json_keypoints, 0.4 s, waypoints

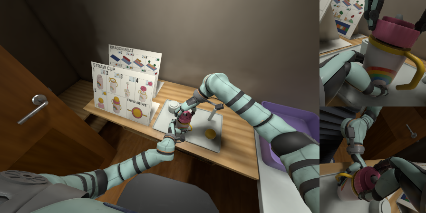R 461 -21 138, 0 -1 -100, -40 92 -1, 60, tips 13 6 105, 18 79 105, 3 79 105. L 458 -16 35, 56 -67 -49, -77 -64 0, 64, tips 13 -2 105, 18 -79 106, 4 -79 105. Base. Head 14 44. Camera 138 19 600, 60 17 -78, 23 -97 -3
{"right": {"points": [460.2, -19.2, 258.2, 476.9, -57.4, 138.8, 444.6, 15.8, 137.7], "thumb": [12.9, 6.2, 104.7], "index": [17.7, 78.7, 105.5], "middle": [3.2, 78.9, 105.0]}, "left": {"points": [390.7, 64.6, 93.7, 425.7, -42.5, 34.9, 490.2, 11.4, 35.1], "thumb": [13.0, -2.2, 104.5], "index": [17.7, -78.8, 105.7], "middle": [3.6, -79.0, 105.2]}, "base": [0.0, 0.0, 0.000], "head": [0.238, 0.773]}

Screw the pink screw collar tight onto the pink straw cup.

{"right": {"points": [458.1, -18.2, 256.7, 443.7, -48.4, 137.0, 472.6, 9.9, 136.4], "thumb": [16.0, 44.4, 94.9], "index": [16.8, 52.6, 103.6], "middle": [3.7, 63.9, 103.6]}, "left": {"points": [390.8, 64.2, 92.6, 431.4, -38.1, 33.7, 484.4, 6.3, 33.7], "thumb": [14.5, -37.3, 99.5], "index": [16.6, -54.0, 104.6], "middle": [3.6, -66.2, 104.2]}, "head": [0.235, 0.773]}
